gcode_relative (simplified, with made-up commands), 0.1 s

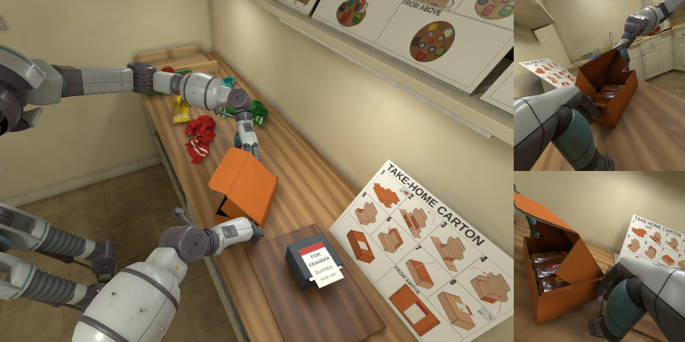R 662 -218 911, 16 26 -95, 97 13 20, 45, tips 21 25 153, 30 90 154, 6 91 154. L 742 114 906, -17 -29 -94, -27 93 -24, 76, tips 21 -10 153, 30 -105 155, 6 -106 154. Base. Camera 594 -669 1659, 18 69 -70, 97 -23 2

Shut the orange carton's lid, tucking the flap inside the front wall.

T1 G91 G1 X6.6 Y3.9 Z0.5 A0.3 B0.6 C0.0 S45.9
T1 M100 (index) -0.4 1.0 0.9
T2 G91 G1 X-4.8 Y4.5 Z0.1 A0.1 B0.1 C1.5 S76.1
T2 M100 (index) -0.7 -1.1 0.0
